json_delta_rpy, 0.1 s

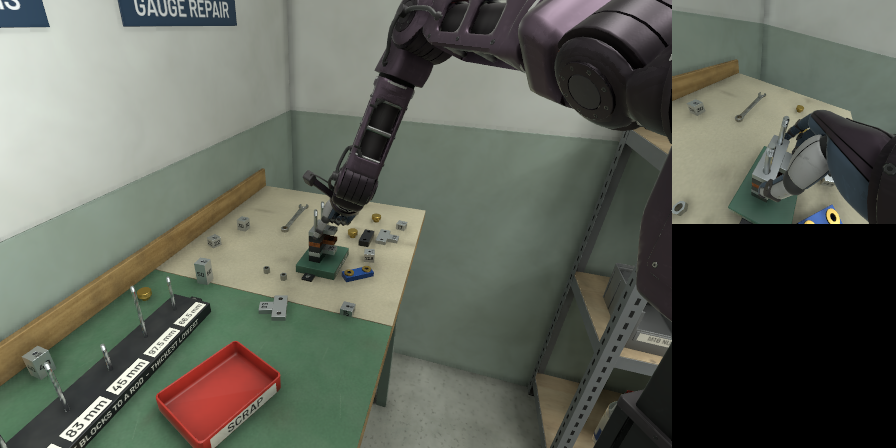R 233 -618 946, 40 -24 -88, -52 -86 0, 43, tips 13 1 105, 13 77 105, 5 36 62, -8 34 56, -18 32 50. Base. Camera 380 105 1344, -21 -86 -47, -97 22 2

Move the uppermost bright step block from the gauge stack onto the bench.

{"arm": {"grip": 0.29, "thumb": {"thumb_x": 0.5, "thumb_y": 4.1, "thumb_z": 0.0}, "index": {"index_x": 0.4, "index_y": -3.2, "index_z": 0.0}}}
